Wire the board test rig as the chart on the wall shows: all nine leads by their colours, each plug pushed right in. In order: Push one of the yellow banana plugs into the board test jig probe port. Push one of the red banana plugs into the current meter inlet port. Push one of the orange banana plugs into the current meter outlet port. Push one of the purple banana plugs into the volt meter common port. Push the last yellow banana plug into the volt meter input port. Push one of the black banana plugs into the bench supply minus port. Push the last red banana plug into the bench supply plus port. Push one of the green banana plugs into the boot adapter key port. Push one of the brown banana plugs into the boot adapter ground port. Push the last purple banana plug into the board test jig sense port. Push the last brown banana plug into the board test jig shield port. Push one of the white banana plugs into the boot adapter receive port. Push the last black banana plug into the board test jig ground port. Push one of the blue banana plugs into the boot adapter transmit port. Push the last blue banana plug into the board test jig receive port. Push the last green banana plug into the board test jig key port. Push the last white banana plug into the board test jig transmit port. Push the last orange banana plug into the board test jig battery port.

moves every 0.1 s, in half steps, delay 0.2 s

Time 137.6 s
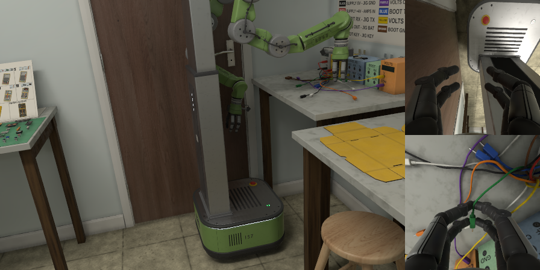C521 R652601659499600500541500591000t519497646i518506646m482510646r482489645e578553648 L526676739476597496518500402050t518533646i518467646m482467646r482533646e484564740

R551504493499440498500
R540504496499470498500
R523502499501490497500
hold
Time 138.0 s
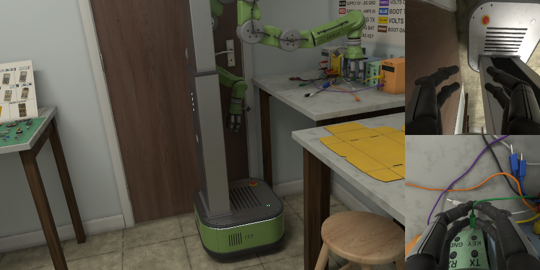C521 R664601658499600500490500599000t519497646i518506646m482510646r482489645e590548649 L526676739476597496518500402050t518533646i518467646m482467646r482533646e484564740

hold
R497498499499500498500
hold
hold
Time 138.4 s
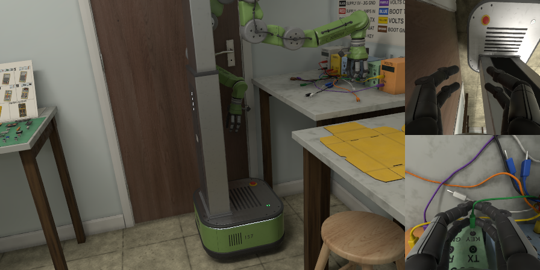C521 R668602657499600500482499598000t519497646i518506646m482510646r482489645e592548649 L526676739476597496518500402050t518533646i518467646m482467646r482533646e485564740

hold
hold
hold
hold
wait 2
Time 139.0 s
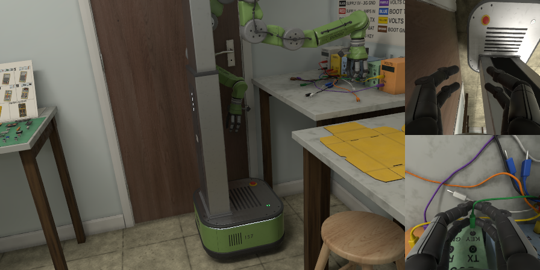C521 R668602658500600500482500598000t519497646i518506646m482510646r482489645e592548649 L526676739476597496518500402050t518533646i518467646m482467646r482533646e485564740

hold
hold
R499498498
hold
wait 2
